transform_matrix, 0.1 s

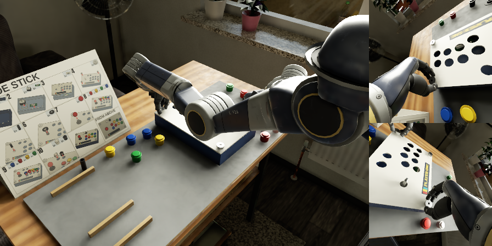R 358 -129 84, 0 -1 -100, 95 -32 0, 17, tips 15 30 124, 23 61 124, 6 63 124, -10 43 56, -22 42 51. L 622 32 82, 0 0 -100, -37 93 0, 18, tips 17 -29 125, 24 -62 125, 6 -62 126, -10 -43 56, -22 -42 51. Base. Camera -35 630 715, 53 -58 -62, -73 -68 2
right matrix: 0.323 0.946 0.002 0.358 0.946 -0.323 -0.007 -0.129 -0.005 0.004 -1.000 0.084; gripper: 0.017; thumb: 0.015 0.030 0.124; index: 0.023 0.061 0.124; middle: 0.006 0.063 0.124; ring: -0.010 0.043 0.056; little: -0.022 0.042 0.051
left matrix: -0.931 -0.366 0.002 0.622 -0.366 0.931 0.004 0.032 -0.004 0.003 -1.000 0.082; gripper: 0.018; thumb: 0.017 -0.029 0.125; index: 0.024 -0.062 0.125; middle: 0.006 -0.062 0.126; ring: -0.010 -0.043 0.056; little: -0.022 -0.042 0.051
base: 0.000 0.000 0.000

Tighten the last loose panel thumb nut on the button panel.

right matrix: 0.121 0.993 -0.008 0.357 0.993 -0.121 -0.006 -0.131 -0.007 -0.007 -1.000 0.083; gripper: 0.020; thumb: 0.015 0.029 0.123; index: 0.023 0.064 0.124; middle: 0.006 0.066 0.124; ring: -0.011 0.044 0.055
left matrix: -0.834 -0.552 0.001 0.624 -0.552 0.834 0.002 0.032 -0.002 0.002 -1.000 0.084; gripper: 0.022; thumb: 0.017 -0.027 0.124; index: 0.024 -0.065 0.125; middle: 0.005 -0.065 0.126; ring: -0.011 -0.043 0.056; little: -0.021 -0.041 0.051
